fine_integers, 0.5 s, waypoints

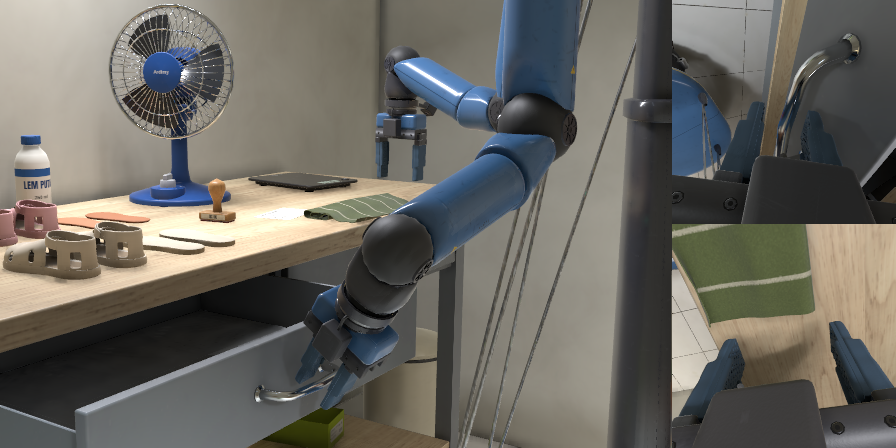R 335 -442 912, 1 -1 -100, 91 -41 1, 75. L 319 394 750, 45 -34 -83, 77 -33 55, 34. Base. Camera 100 1389 1124, 20 -97 -17, -98 -20 1
33476,-44221,91168,26316,16944,50,7546,31895,39360,75045,21720,13786,2781,3429,0,0,0

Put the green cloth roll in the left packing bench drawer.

33474,-44237,91162,26319,16946,56,7546,32855,40979,83245,25157,16544,893,3429,-14,-23,2
